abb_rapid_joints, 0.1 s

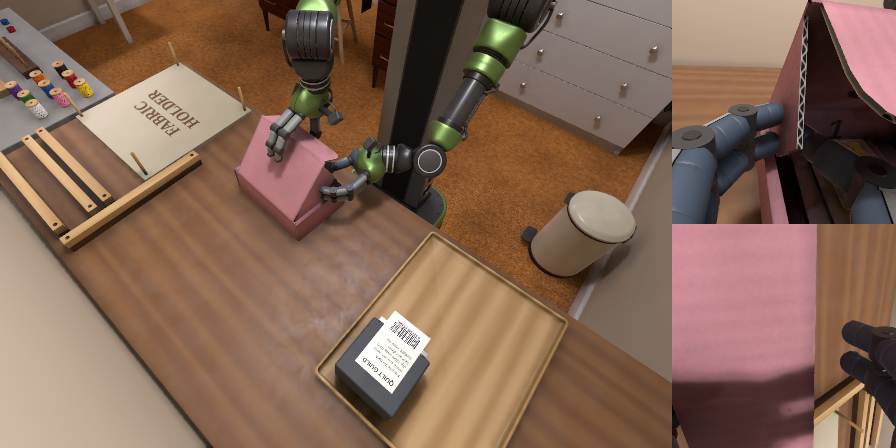R joints -33 2 92 2 -97 36, 487 -9 143, 59 -3 -81, 81 -4 59, 77, tips 0 -47 145, 12 47 146, -12 47 146. L joints 0 -8 58 109 -63 -40, 492 89 102, 95 -29 -10, -29 -96 1, 0, tips 0 7 145, 12 -8 146, -12 -8 146. Torso joints 829. Base. Camera 837 398 690, -42 -33 -84, -64 77 1
T_ROB_R: MoveAbsJ [-33.1,1.9,92.4,2.1,-97.3,35.8], vmax, fine, tool0;
T_ROB_R: g_MoveTo 76.7;
T_ROB_R: Set_thumb [0.0,-47.1,145.5];
T_ROB_R: Set_index [11.5,46.8,146.4];
T_ROB_R: Set_middle [-11.5,46.5,146.5];
T_ROB_L: MoveAbsJ [0.5,-8.2,57.7,109.3,-63.4,-39.8], vmax, fine, tool0;
T_ROB_L: g_MoveTo 0.0;
T_ROB_L: Set_thumb [0.0,7.4,144.7];
T_ROB_L: Set_index [11.5,-7.8,145.9];
T_ROB_L: Set_middle [-11.5,-8.5,146.3];
Set_torso [829.0];
Set_base [0.0,0.0,0.0];

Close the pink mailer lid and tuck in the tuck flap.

T_ROB_R: MoveAbsJ [-34.9,0.0,95.5,1.3,-97.2,39.1], vmax, fine, tool0;
T_ROB_R: g_MoveTo 83.8;
T_ROB_R: Set_thumb [0.0,-52.2,145.4];
T_ROB_R: Set_index [11.5,49.3,146.2];
T_ROB_R: Set_middle [-11.5,49.0,146.3];
T_ROB_L: MoveAbsJ [0.5,-8.2,57.6,109.2,-63.5,-39.7], vmax, fine, tool0;
T_ROB_L: Set_thumb [0.0,-4.6,139.1];
T_ROB_L: Set_index [11.5,1.1,142.2];
T_ROB_L: Set_middle [-11.5,2.0,142.5];
Set_base [0.0,0.1,0.0];
